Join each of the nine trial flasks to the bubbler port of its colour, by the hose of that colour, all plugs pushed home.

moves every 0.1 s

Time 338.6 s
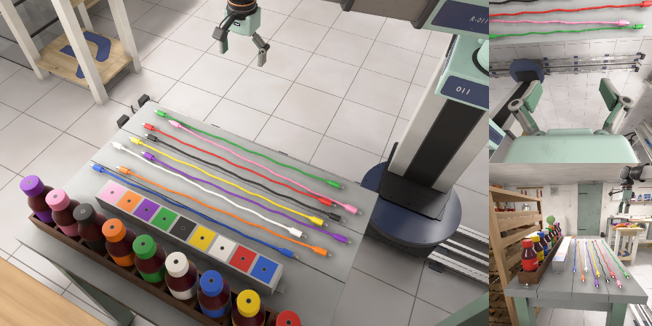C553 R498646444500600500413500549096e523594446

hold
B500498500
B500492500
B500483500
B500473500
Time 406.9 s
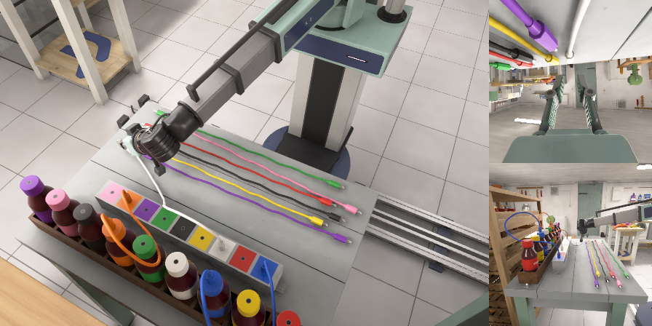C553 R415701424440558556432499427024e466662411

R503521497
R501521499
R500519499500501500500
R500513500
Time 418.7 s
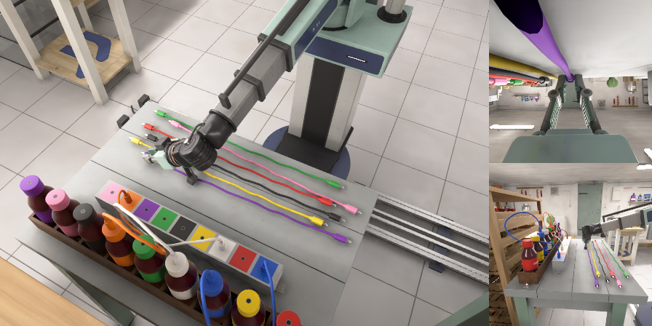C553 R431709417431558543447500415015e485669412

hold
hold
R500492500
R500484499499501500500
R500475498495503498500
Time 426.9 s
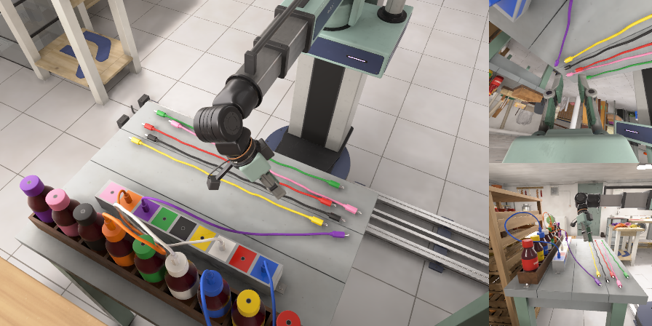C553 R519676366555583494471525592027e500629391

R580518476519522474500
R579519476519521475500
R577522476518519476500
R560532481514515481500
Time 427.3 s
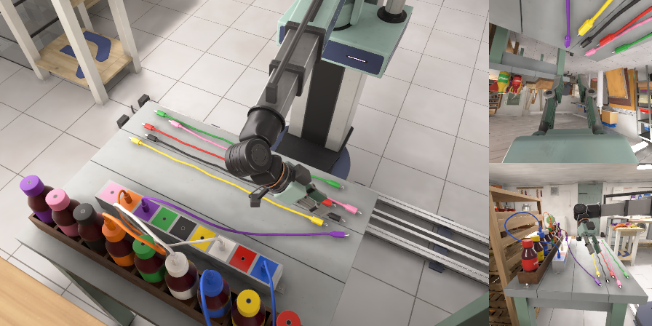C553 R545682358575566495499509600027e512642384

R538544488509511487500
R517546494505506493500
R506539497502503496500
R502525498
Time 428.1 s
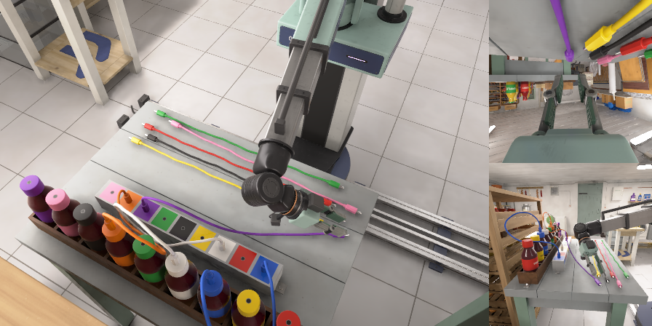C553 R555699355582557493509500600027e516661382

R500507500
R500514500
R500520500
R500522500500499501500
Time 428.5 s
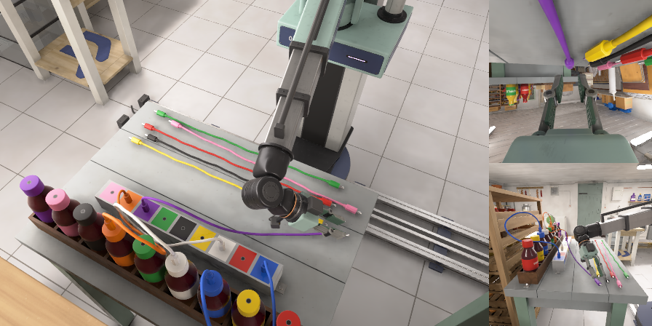C553 R555703355582557493509500600027e516664382

R500521500
R500519501
R500513501
hold
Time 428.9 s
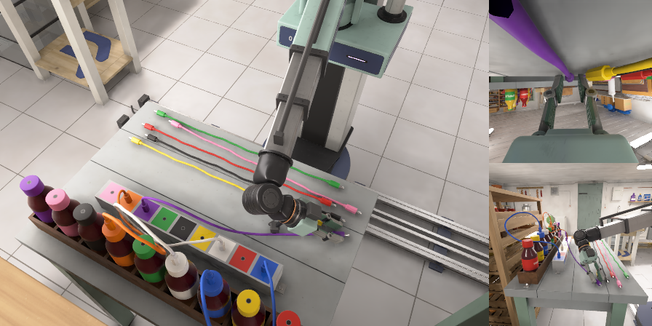C553 R555709355581558493508500600027e517669382

R500502500
R500501500500500500473
hold
hold
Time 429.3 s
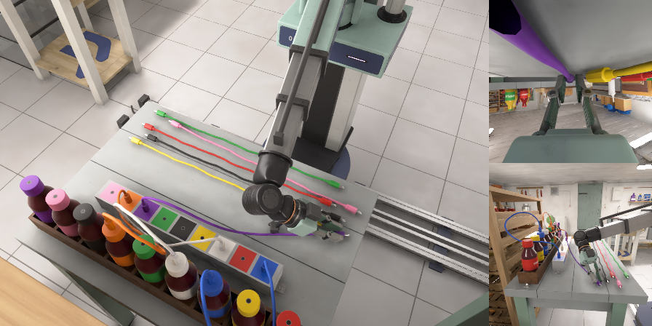C553 R555709355581558493508500600015e516670382

hold
hold
hold
R500492500
R499482500500499500500
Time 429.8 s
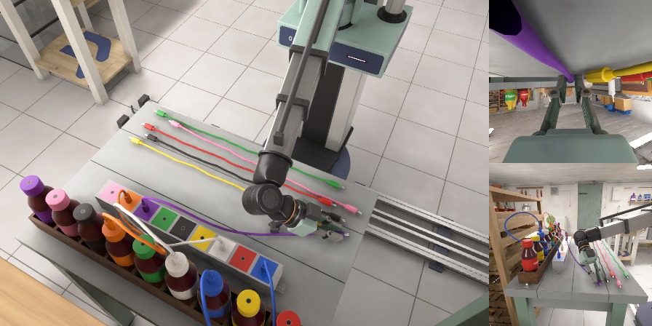C553 R555709355581558493508500600014e516670382

R495466501499499502500
R488455503499498504500
R474452507498497507500
R460456511497495510500
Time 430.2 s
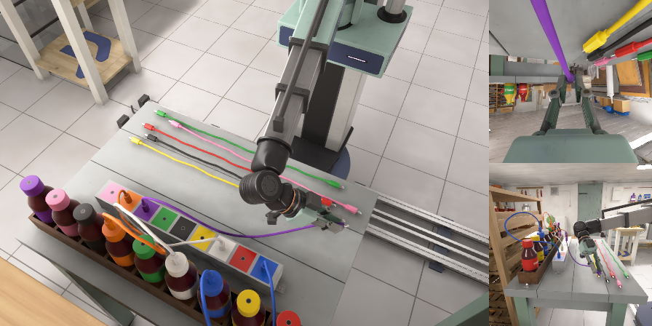C553 R551697356579561494506501600014e515657382

R447465514495494513500
R439472517494493515500
R436477518493492517500
R435479518493492518500
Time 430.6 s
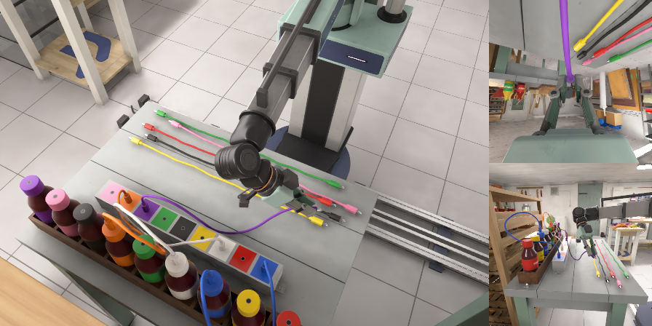C553 R533686361569572495498508600014e504643386

R435479518494492518500
R435479517494492518500
R434479517494492518500
R434479517494492518500
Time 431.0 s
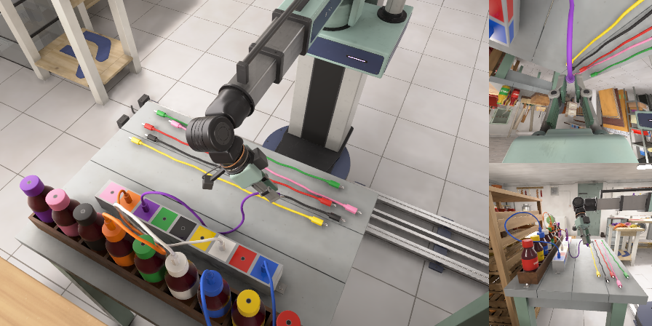C553 R511679367554584495487514598014e493631392

R434479517494492518500
R435479517494491519500
R435479517493491519500
R435479517493491519500
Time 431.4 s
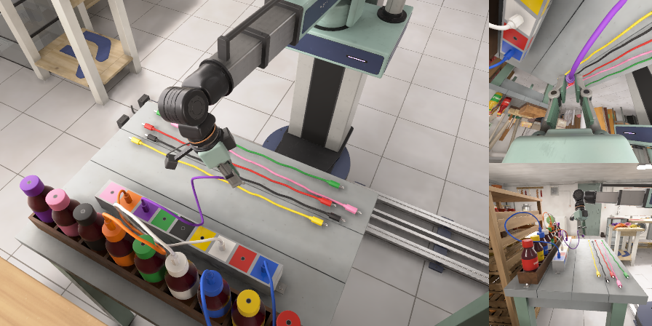C553 R490672373536593493475517595014e484620397

R434479518493492518500
R434478517494492518500
R434478517494492518500
R435478517494492519500
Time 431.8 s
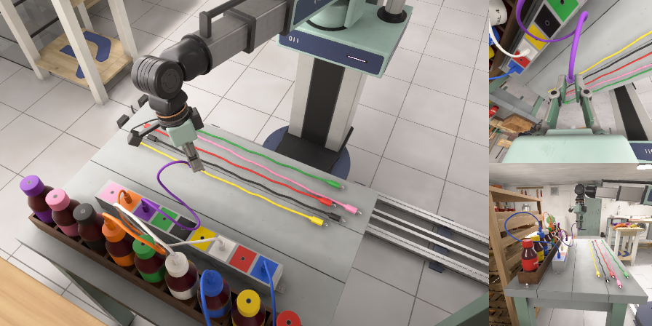C553 R468665379517598488462518591014e474612405

R435478517493492519500
R435478517493492519500
R434477517493492518500
R434478516494493518500
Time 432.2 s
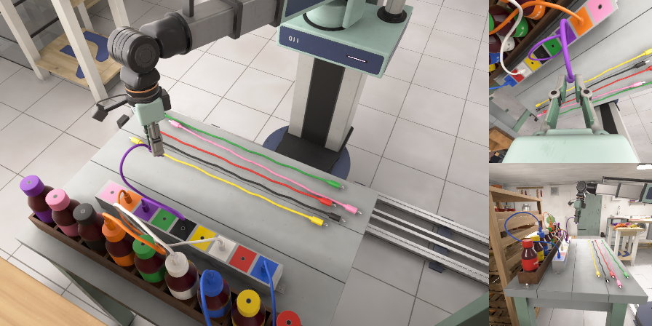C553 R446657384498598481451516586014e465605413

R434479513494493518500
R433481509494492519500
R432484501493492519500
R431487494493492518500
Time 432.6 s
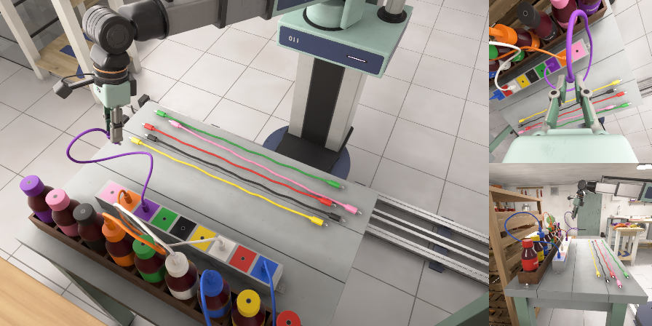C553 R424651388481594473441510580014e454602419

R432491485493492518500
R433495477494493517500
R435499471494494516500
R438502468495495513500
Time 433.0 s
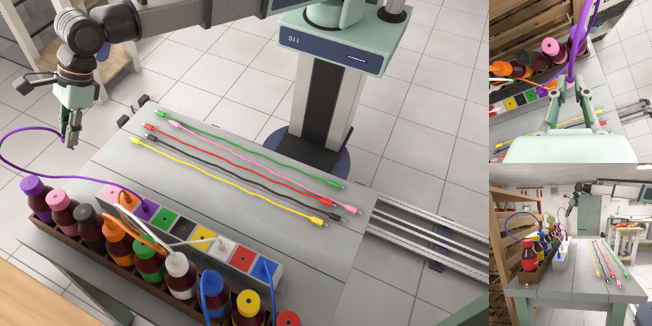C553 R402648382466587464433504574014e441603417

R444509468496496510500
R452515469498497507500
R465519474
R476518481
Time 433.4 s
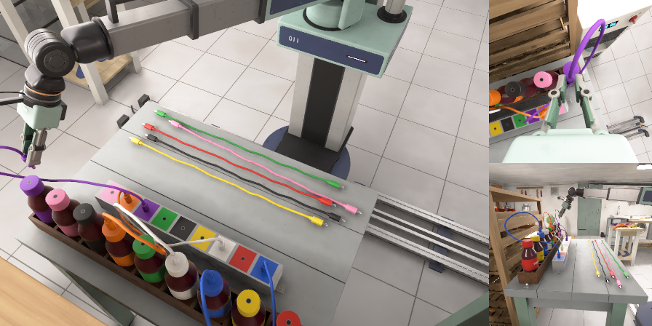C553 R385652371459582460429500571014e428608409

R488512489
R495506495499500500500
hold
hold
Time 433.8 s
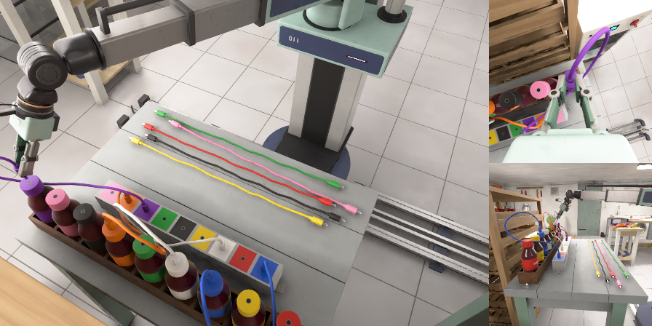C553 R382655369459582460429500571014e425611407

hold
hold
R500502500
R499505500501500500500
R499511499
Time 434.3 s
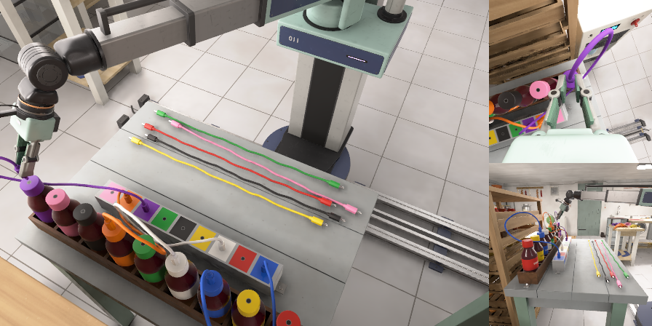C553 R382656369459582460429500571014e425612407

R499517499
R500521500
R500523500
R500523501
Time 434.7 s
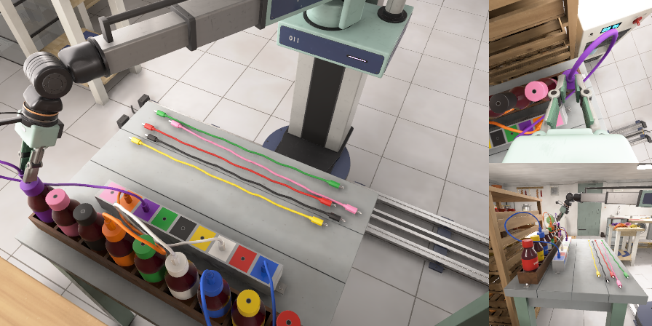C553 R382661368458581459429499571014e425616407

R500521500
R499518500
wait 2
R499513500
R499514500502500498500
hold
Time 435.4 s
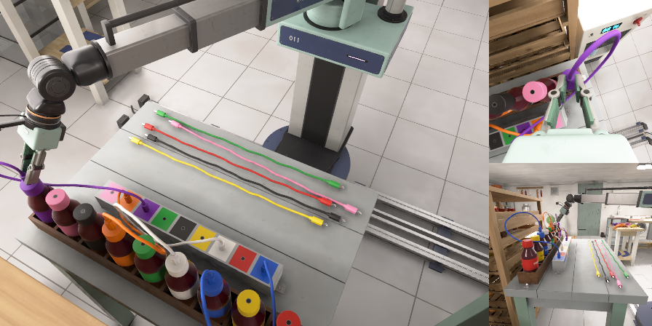C553 R382663368457580459429499571014e425619407

hold
hold
R499510500
R499506500
R499502500
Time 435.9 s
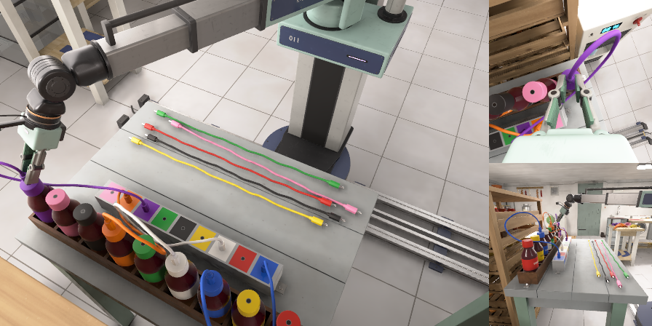C553 R382663368458581459429499571014e426619407

R499499500
hold
hold
hold
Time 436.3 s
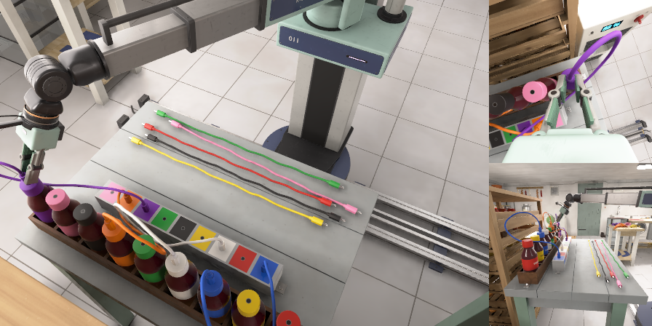C553 R382663368459582460429499571014e425618407

R500499500
hold
hold
R500499500500500500512
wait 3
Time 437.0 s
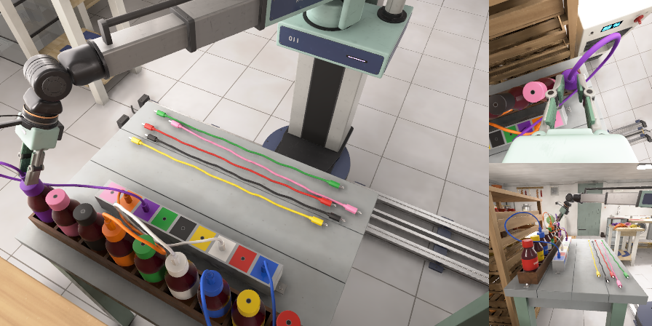C553 R382662368459582460429499571027e425617406

hold
hold
R503498503
R508495508
R518490517500501499500
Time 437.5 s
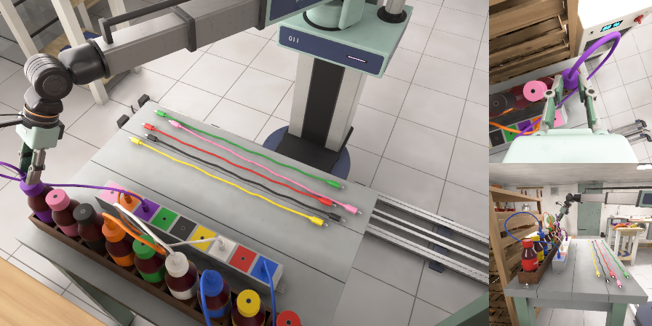C553 R382662369459582460429499571027e426617407

R529484526501502497500
R544481533501504494500
R559482536502506490500
R571487536502509484500
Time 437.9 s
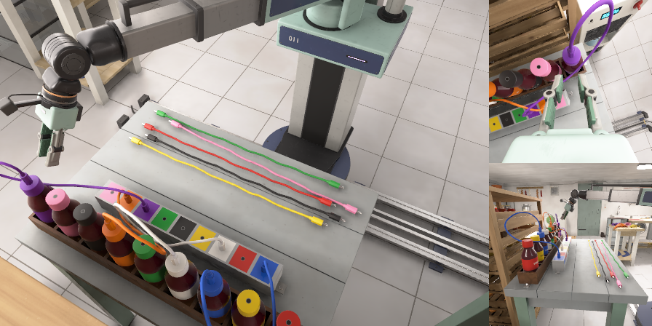C553 R395656379462584462432502573027e436611415

R579491534503513479500
R583496531503515475500
R586499526504517473500
R587503518504517472500
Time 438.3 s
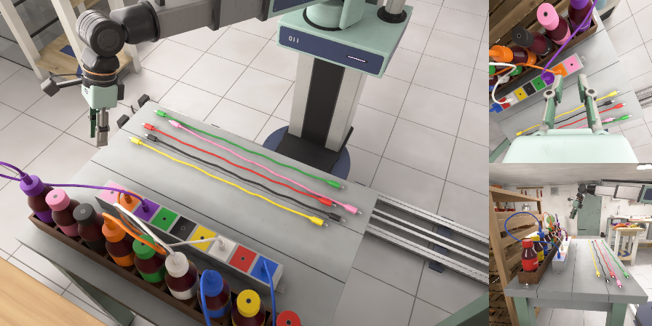C553 R421654389479593469447515583027e452605422

R588507510504517471500
R588512501504517471500
R588517493504517470500
R586521486504517470500
